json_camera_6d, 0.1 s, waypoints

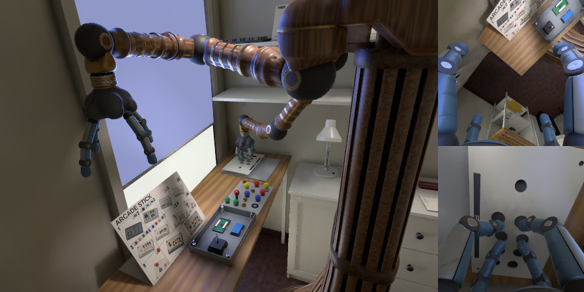R 191 87 1836, 8 92 39, -43 -32 84, 43, tips 0 -31 179, 31 0 179, 0 31 179, -31 0 179. L -269 18 700, 7 92 39, 47 -38 80, 195, tips 0 110 179, 110 0 179, 0 -110 179, -110 0 179. Base. Camera 1722, -7 -92 -39
{"right": {"position": [0.191, 0.087, 1.836], "rotation": [-0.901, 0.230, -0.368, -0.427, -0.323, 0.844], "gripper": 0.043, "thumb": [0.000, -0.031, 0.179], "index": [0.031, 0.000, 0.179], "middle": [0.000, 0.031, 0.179], "ring": [-0.031, 0.000, 0.179]}, "left": {"position": [-0.269, 0.018, 0.700], "rotation": [-0.881, -0.124, 0.456, 0.467, -0.376, 0.801], "gripper": 0.195, "thumb": [0.000, 0.110, 0.179], "index": [0.110, 0.000, 0.179], "middle": [0.000, -0.110, 0.179], "ring": [-0.110, 0.000, 0.179]}, "base": [0.000, 0.000, 0.000]}

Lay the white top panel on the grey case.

{"right": {"position": [0.193, 0.103, 1.842], "rotation": [-0.901, 0.230, -0.368, -0.427, -0.323, 0.844], "gripper": 0.042, "thumb": [0.000, -0.031, 0.179], "index": [0.031, 0.000, 0.179], "middle": [0.000, 0.031, 0.179], "ring": [-0.031, 0.000, 0.179]}, "left": {"position": [-0.269, 0.018, 0.701], "rotation": [-0.882, -0.125, 0.455, 0.467, -0.377, 0.800], "gripper": 0.195, "thumb": [0.000, 0.110, 0.179], "index": [0.110, 0.000, 0.179], "middle": [0.000, -0.110, 0.179], "ring": [-0.110, 0.000, 0.179]}, "base": [0.000, 0.000, 0.000]}
